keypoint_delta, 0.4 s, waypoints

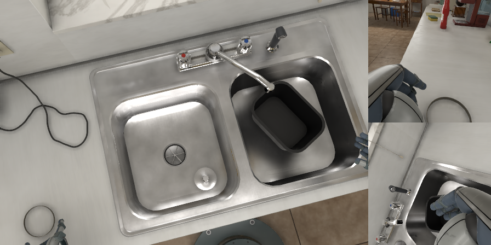R 445 880 123, -90 18 40, 42 64 64, 93, tips 15 -10 122, 21 103 119, 4 105 123, -13 105 119, -28 101 98. L -406 1059 -100, -35 74 57, 83 -4 55, 64, tips 15 10 122, 15 -103 119, 6 -36 87, -9 -32 78, -18 -32 70. Camera 1133, 0 98 21, 100 0 0

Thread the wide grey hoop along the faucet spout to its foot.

R500500500499500500499500500 L492525492501500503495500496t500500500i500500500m500500500r500500500l500500500
